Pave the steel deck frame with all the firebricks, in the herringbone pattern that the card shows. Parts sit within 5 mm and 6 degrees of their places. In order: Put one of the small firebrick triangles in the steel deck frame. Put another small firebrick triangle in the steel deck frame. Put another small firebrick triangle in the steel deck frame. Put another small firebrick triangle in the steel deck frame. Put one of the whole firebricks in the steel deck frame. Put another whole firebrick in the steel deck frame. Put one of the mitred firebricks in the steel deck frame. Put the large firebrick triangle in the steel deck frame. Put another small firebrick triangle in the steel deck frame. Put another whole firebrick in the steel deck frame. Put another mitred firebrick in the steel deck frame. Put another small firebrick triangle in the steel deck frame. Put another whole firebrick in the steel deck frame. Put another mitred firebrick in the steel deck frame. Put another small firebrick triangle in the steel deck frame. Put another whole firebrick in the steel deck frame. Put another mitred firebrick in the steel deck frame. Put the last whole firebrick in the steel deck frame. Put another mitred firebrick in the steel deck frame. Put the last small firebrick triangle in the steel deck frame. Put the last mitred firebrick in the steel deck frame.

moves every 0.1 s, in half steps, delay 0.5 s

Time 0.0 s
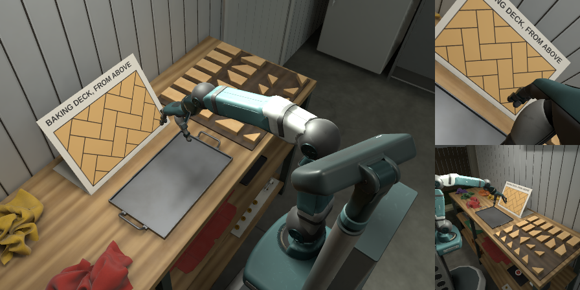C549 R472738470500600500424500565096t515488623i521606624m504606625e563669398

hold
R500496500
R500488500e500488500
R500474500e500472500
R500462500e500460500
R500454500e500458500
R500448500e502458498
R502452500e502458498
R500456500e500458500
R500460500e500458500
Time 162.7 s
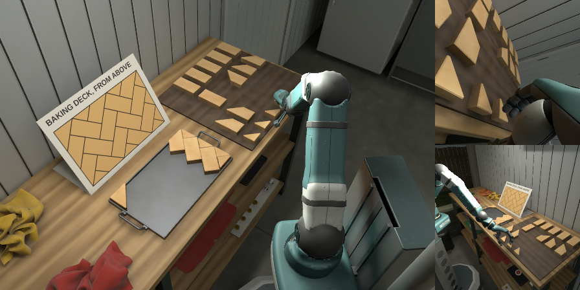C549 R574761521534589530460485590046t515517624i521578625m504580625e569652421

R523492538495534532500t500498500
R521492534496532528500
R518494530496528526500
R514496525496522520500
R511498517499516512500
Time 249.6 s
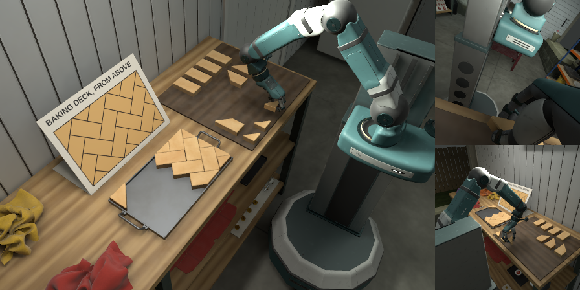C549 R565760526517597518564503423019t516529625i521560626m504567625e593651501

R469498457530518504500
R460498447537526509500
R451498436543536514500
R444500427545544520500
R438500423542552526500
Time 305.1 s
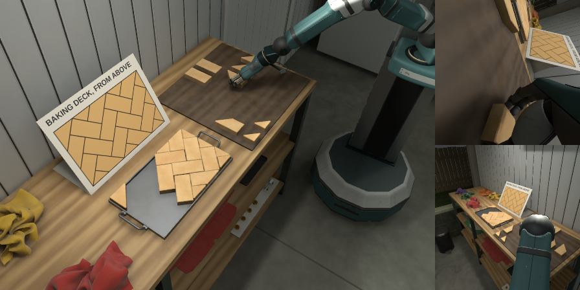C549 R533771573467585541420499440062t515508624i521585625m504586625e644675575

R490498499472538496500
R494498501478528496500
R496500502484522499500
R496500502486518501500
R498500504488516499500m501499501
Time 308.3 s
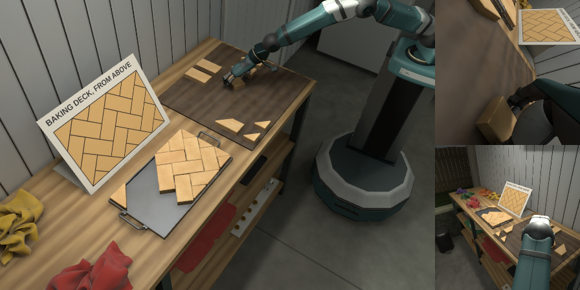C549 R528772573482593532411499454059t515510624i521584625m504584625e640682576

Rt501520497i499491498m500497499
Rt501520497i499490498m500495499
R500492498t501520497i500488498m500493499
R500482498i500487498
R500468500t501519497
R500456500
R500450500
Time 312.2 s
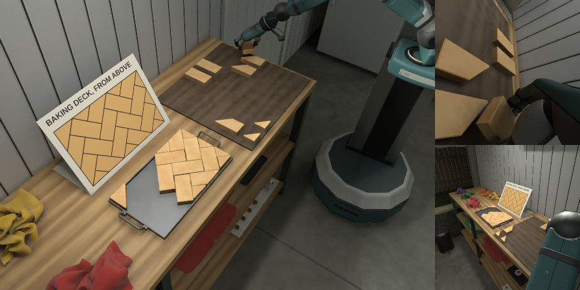C549 R542761620490592537403499476048t515515624i521578625m504578625e648667593

B549500501
B553500502
B557500502
B560500502
B563500501
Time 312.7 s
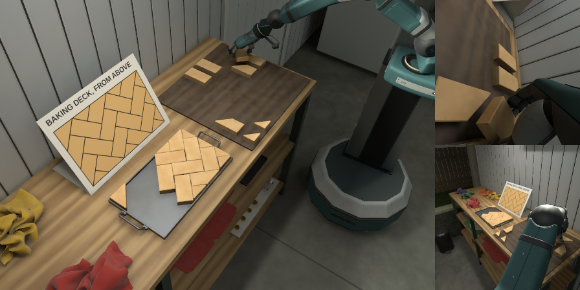C549 R533761605490592537403499476048t515515624i521578625m504578625e640667578

Rt500519497 B567500501
B569500502
B571500502
B573500502
B574500502
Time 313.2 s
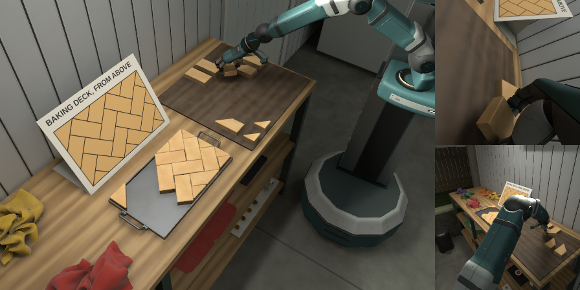C549 R519761579490592537403499476048t515515624i521578625m504578625e626667553

B575500502
B575500502
B575500502
B575500502
B574500502
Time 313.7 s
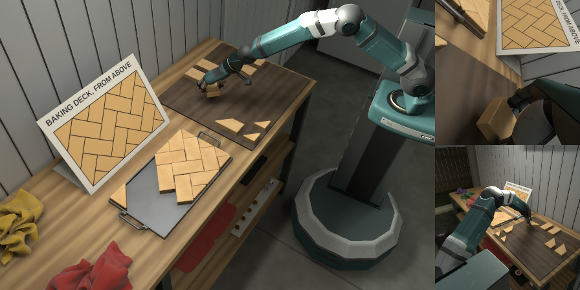C549 R500761546490592537403499475048t515515624i521578625m504579625e607667520

B572500502
B571500502
B569500502
B567501502
B564501502
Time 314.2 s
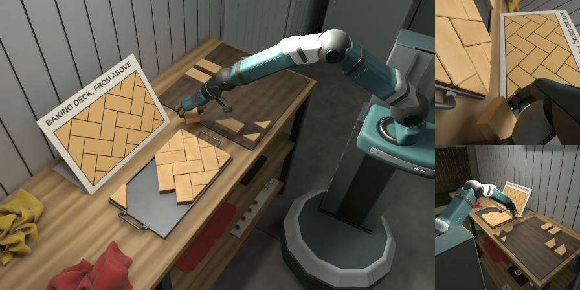C549 R480761509489592537403499475048t515515624i521578625m504579625e588667484

B561500500
B557500499
B553500501
B549500502
B545500501
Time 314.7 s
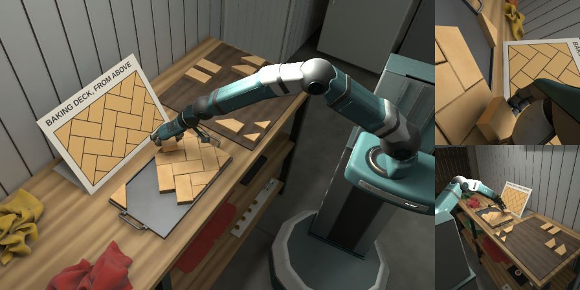C549 R462761474489592537404499474048t515515624i521578625m504579625e569667450

B541500501
B535500501
B530500501
B525500500
B520500500
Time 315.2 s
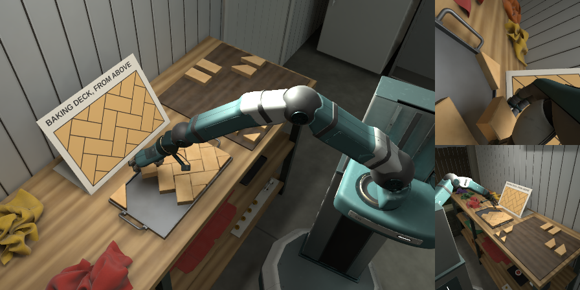C549 R448761447489592537404499473048t515515624i521578625m504579625e555667423

B514500500
B508500500
hold
hold
R502498502
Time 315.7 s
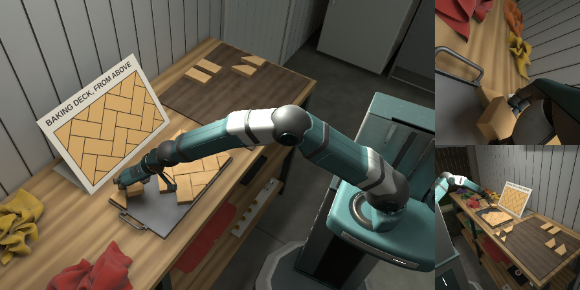C549 R439761430489592537404499473048t515515624i521578625m504579625e547667407

R505498510500502500500
R510498521500504500500
R517498538500506500500
R522498548500508500500
R524498554500508500500
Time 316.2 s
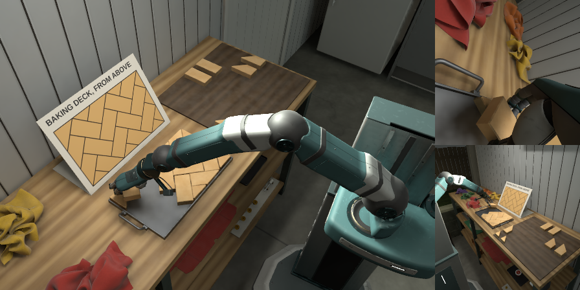C549 R437761427489592537404499473048t515515624i521578625m504579625e545667403

R524500552502508500500
R520500544502506500500
R513498531500504498500
R509498517500504498500
R503500506500502500500
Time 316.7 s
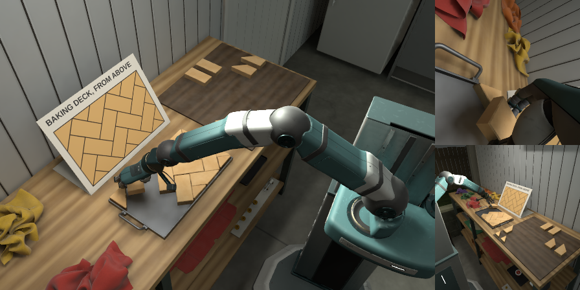C549 R441761434491592538403499477048t515515624i521578625m504579625e546666406

hold
hold
R498510498
R496524496
R496532496
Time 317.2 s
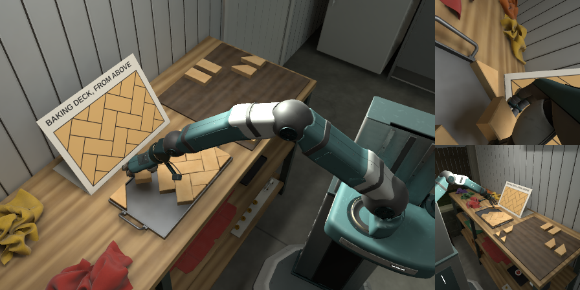C549 R445761444493592538402500482048t515515624i521578625m504579625e548665410

R498530498500502502500
R500528500
R500528500500500500500
R500522500
R500514500
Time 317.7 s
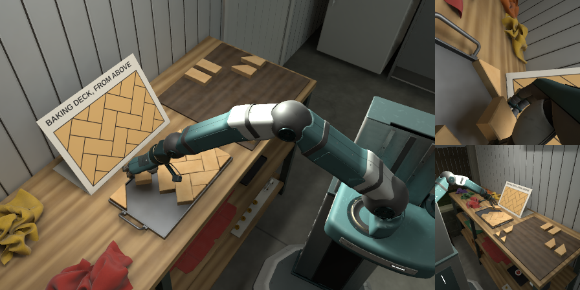C549 R445764443493592538402500483048t515515624i521578625m504579625e547666410

R502506500
hold
hold
R500498500
R500500500t500514498i500491499m500494499
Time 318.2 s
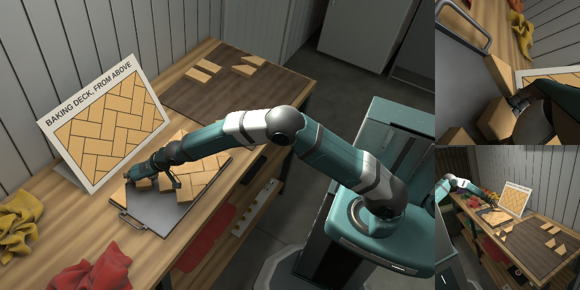C549 R444772443493592538401499483048t515515624i521578625m504579625e544671411

Rt500505500i500497500m500498500
Rt500499500i500501500m500501500
Rt500497500i500503500m500503500
Rt500496500i500505500m500505500
hold
Ri500502500m500502500
hold
R500496500
R500482500t500498500
R500468498
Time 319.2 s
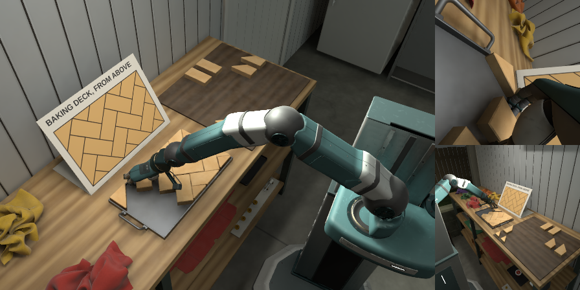C549 R445773443493592538401499483054t515512624i521581625m504582625e544671411

R497462490500502506500t501500500
R490464479497504514500
R481474460494506526500t500501500
R474484446491506535500
R476496448491504533500
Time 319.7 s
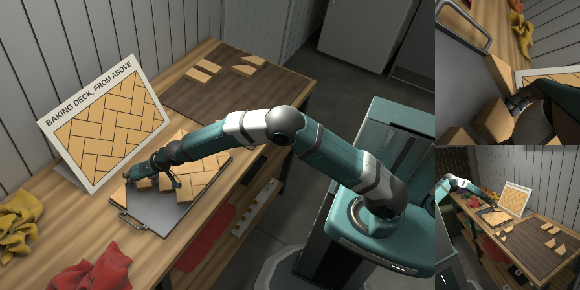C549 R444771443492592538401499483059t515510625i521583625m504584625e545670411

R483510464494502524500
R492526481497500512500
R497534494
R497526508500502502500
R496512520500504500500
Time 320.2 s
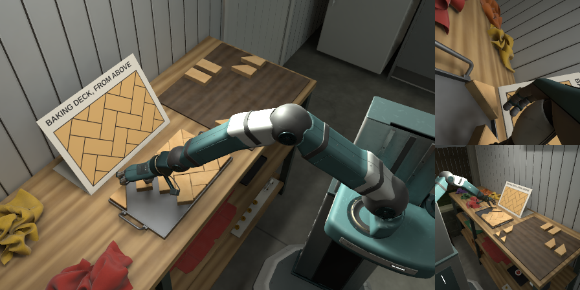C549 R439763434475591534403478488058t515510625i521583625m504584625e547665407

R498502524500504500500
R502500524500504500500
R506500523500504500500
R512500523500504500500
R514500523500504500500
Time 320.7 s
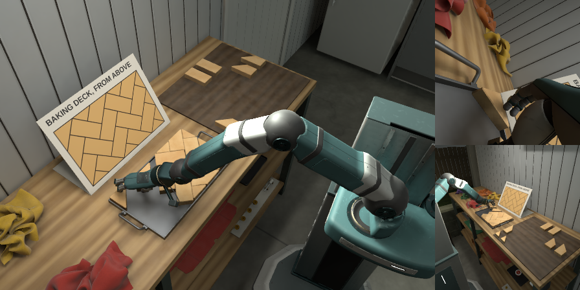C549 R437769432468589533405470489058t515510625i521583625m504584625e544669406

R512500521
R509500517500502500500
R505500512500502500500
R503500508
R502498502t498500499
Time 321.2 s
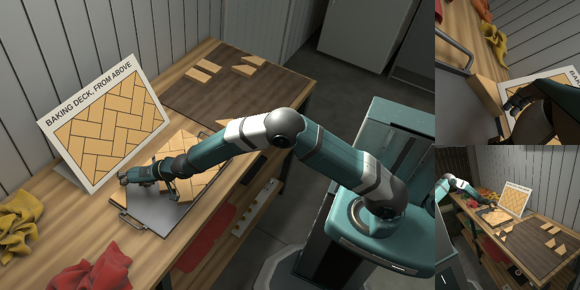C549 R439769438469589534405470493058t516510625i521583625m504584625e544670409

R500488498t496499499
R500472498
R501460510t496500500
R502460524500504500500
R501468534500506500500t499500500
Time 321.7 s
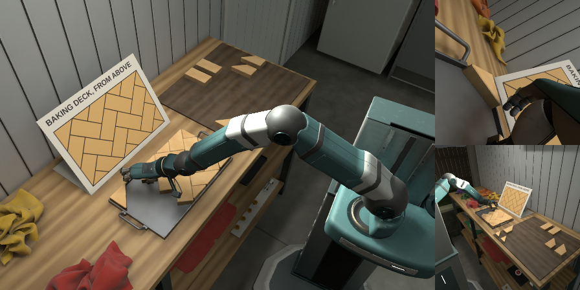C549 R441769441470589534405470495057t518511625i521583625m504584625e545669410

R501478536t501500500
R500490524500504500500
R501496510500502500500
Rt501500500
R500500500
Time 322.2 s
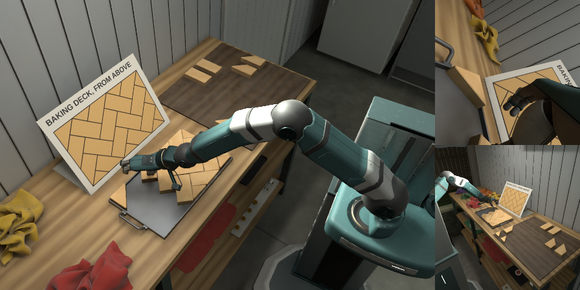C549 R441761445471589535405470497058t513510624i521583625m504584625e548665410

R502500502t501506500i500495500m501495500
R513500509496504500500
R531498519490510499500i500495500m500495500
R553496533484518497500i500499500m500499500
R572496548478526496500t500507500i500495500m500498500
R586494557474532498500t500502500i500498500
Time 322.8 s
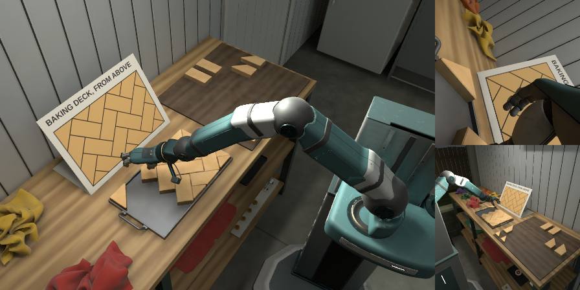C549 R441759449471589536405470499058t515510624i521583625m504584625e549665412

R593494562472534498500t500509499i500493499m500495499
R595496562472536496500t500498500i500501500m500499500
R595496564472538496500
R593496564474538498500
R591496562476538498500
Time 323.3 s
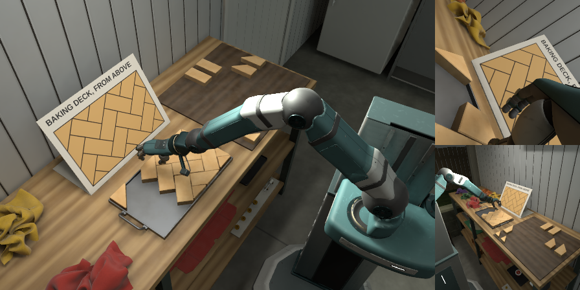C549 R454759457478594527406472518044t515518624i521576625m504578625e554659414

R586496557478536500500
R576496550480532500500
R557498539484526499500
R540500527490516499500
R521500516496508500500
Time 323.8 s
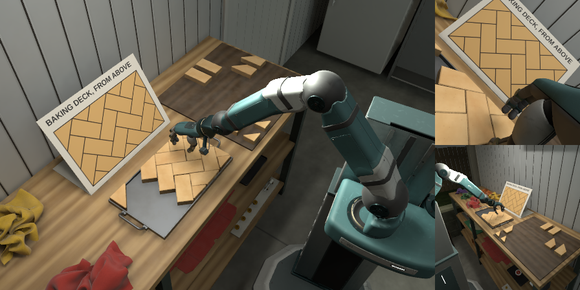C549 R479758471485598509418482554043t515518624i521576625m504576625e566651420

hold
hold
hold
B503500497
B510500490
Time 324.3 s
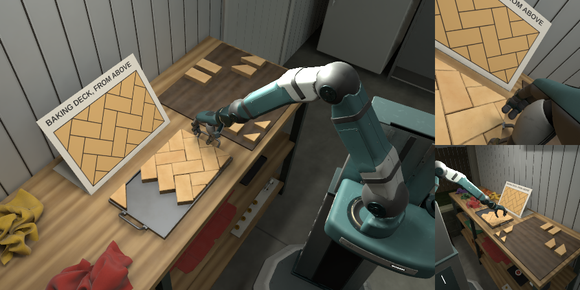C549 R495757480485599498433491573044t515517624i521576625m504576625e573647423

B519500479
R500500498 B529499467
B539498455
R500500500 B548498447
B555497440
R500500500 B560496433
